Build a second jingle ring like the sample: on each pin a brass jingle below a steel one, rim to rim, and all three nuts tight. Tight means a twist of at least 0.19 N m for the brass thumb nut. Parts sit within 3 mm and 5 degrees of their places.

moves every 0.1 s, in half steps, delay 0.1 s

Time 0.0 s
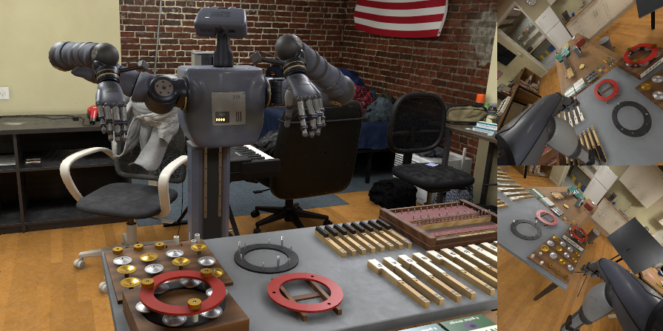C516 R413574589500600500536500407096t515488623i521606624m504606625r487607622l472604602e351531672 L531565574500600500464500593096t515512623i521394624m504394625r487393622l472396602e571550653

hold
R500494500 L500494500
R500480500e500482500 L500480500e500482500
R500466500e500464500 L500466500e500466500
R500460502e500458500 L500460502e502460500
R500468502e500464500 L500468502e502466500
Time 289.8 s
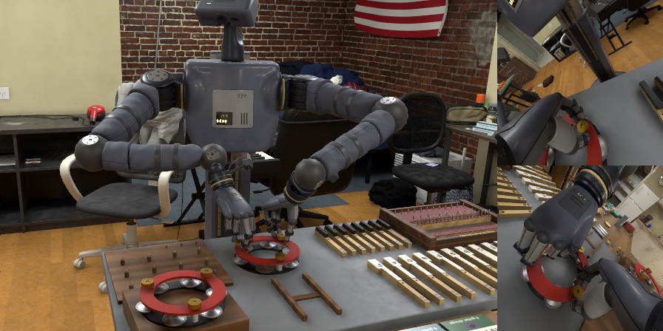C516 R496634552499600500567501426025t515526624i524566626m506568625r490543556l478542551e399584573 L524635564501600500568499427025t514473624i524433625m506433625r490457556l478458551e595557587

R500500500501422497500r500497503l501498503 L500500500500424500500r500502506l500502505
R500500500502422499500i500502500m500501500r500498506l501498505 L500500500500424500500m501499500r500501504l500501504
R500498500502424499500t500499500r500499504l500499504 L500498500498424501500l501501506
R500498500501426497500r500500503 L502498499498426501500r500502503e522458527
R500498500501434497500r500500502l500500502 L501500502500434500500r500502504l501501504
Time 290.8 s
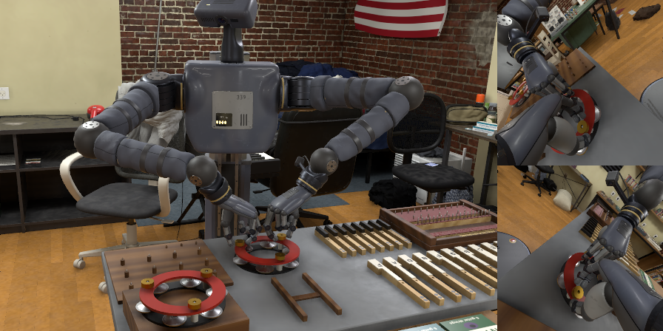C516 R496634552500600500590500544028t515525624i524568626m506568625r490540564l479539558e405575567 L524635564500600501590500544027t515474624i524432625m507431625r490461565l478461559e610550603

R500500500500438500500l500500501 L503500497500436500500
R499500498501430502500 L501500497499430498500
R499500498501424502500 L499498498497424499500
R500500500500424500500 L499498498498422501500
R502500499498424501500e573484489 L499500498498422501500e466540465
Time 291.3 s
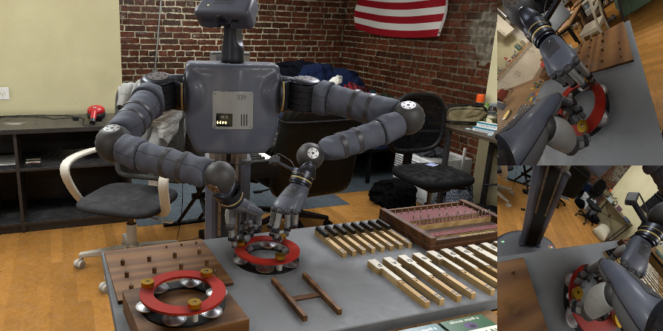C516 R496634552500600500551499586028t515525624i524568626m506568625r490540566l478539560e418576564 L524635564500600501552499586027t515474624i524432625m507431625r490460566l478461559e612563607

R500500500498422501500 L498502501499422498500
R500500500499422503500 L498500501501424497500
R500500500499424503500 L498502501502424499500e441534447
R500500500500438500500 L498502501499438498500
R500500500500468500500 L498500501501468497500e469508472
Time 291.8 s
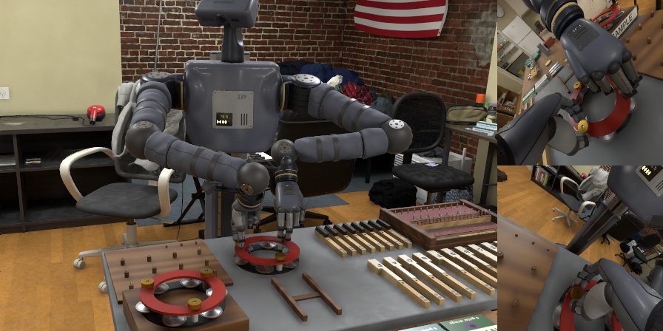C516 R496634552500600500481500598028t515525624i524568626m506568625r490540566l478539560e437573562 L524634564499600500481500598027t515474624i524432625m507431625r490460566l478461559e600574596

hold
hold
hold
Rt500505500i500494500m500496500 Lt500495500i500504500m500505500
hold
